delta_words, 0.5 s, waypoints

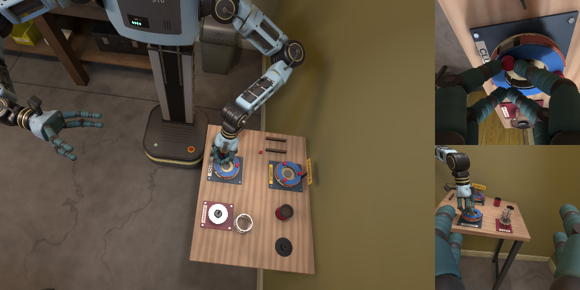R -313 599 304, 97 7 -25, -22 -29 -93, 112, tips 19 -66 131, 19 66 131, -19 66 131, -19 -66 131. L 91 836 352, -8 96 -26, 96 1 -27, 11, tips 19 14 130, 19 -13 130, -19 -7 131, -19 5 131. Base. Camera 906, 8 90 43, 100 -9 0

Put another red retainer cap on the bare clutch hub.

R right 0 L up 6 tipaway 0 open 12t500508500i500493500m500488500r500513500 B500500500
